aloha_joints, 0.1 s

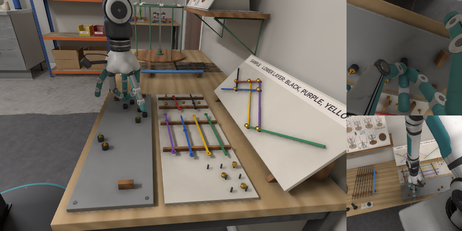R joints -3 48 120 1 12 -40, 469 23 42, -1 0 -100, 74 67 0, 1, tips 0 -7 145, 88 -29 145, 6 7 146, -6 6 145, -100 -32 140. Torso joints 734. Camera 425 -589 320, 29 82 -49, 95 -31 4
[-0.052, 0.833, 2.098, 0.013, 0.213, -0.699, 0.00, 0.000, -0.007, 0.145, 0.088, -0.029, 0.145, 0.006, 0.007, 0.146, -0.006, 0.006, 0.145, -0.100, -0.032, 0.140, 0.734]

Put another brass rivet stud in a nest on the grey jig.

[-0.052, 0.858, 2.086, 0.013, 0.201, -0.699, 0.00, 0.000, -0.003, 0.142, 0.089, -0.029, 0.145, 0.004, 0.004, 0.143, -0.003, 0.004, 0.143, -0.101, -0.032, 0.140, 0.734]
